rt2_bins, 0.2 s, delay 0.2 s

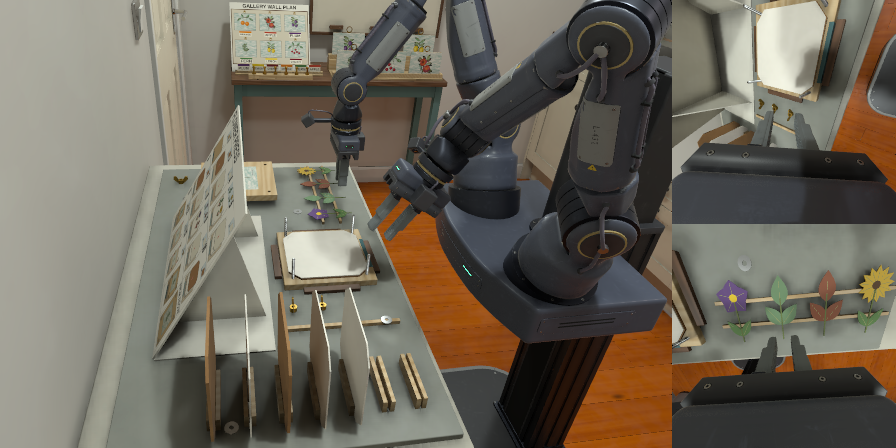R 366 -277 73, 0 0 -100, -2 -100 0, 20. L 363 54 144, 56 0 -83, -83 1 -56, 30. Base. Camera 635 825 656, -20 -82 -53, -98 19 7

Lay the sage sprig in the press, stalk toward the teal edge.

0 128 128 128 128 127 128 209 138 162 141 128 161 128 185 128 128 128
